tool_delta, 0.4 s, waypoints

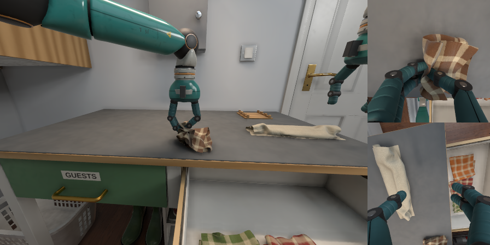R 411 46 322, -1 100 1, -19 1 -98, 84, tips 0 -51 146, 12 50 146, -12 50 146. L 1 140 389, -1 100 1, 99 1 -13, 0, tips 0 4 142, 12 -9 146, -12 -7 145. Base. Head 4 17. Camera 359, 0 29 96, 100 0 0

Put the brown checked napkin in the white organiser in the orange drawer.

R500500500500500500499t500500500m500500500 L500512475t500484491i500518491m500514493 B500500500
